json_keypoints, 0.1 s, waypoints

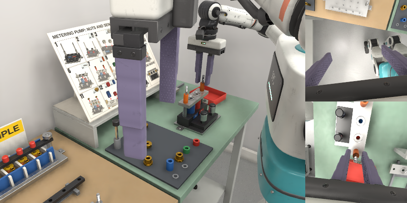R 342 -344 143, 0 0 -100, 95 -33 0, 28. L 330 319 366, 0 0 -100, 0 -100 0, 128. Base. Camera 240 609 549, 27 -84 -47, -95 -31 0
{"right": {"points": [341.7, -344.6, 262.6, 319.0, -336.2, 142.6, 364.8, -352.0, 142.6]}, "left": {"points": [329.7, 319.7, 485.9, 329.6, 245.5, 366.1, 329.7, 393.5, 365.8]}, "base": [0.0, 0.0, 0.000]}

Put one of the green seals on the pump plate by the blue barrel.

{"right": {"points": [349.2, -322.5, 289.6, 322.6, -312.8, 169.6, 375.9, -331.2, 169.6]}, "left": {"points": [330.5, 319.3, 485.6, 330.4, 245.0, 365.7, 330.5, 393.0, 365.4]}, "base": [0.0, -0.8, 0.001]}
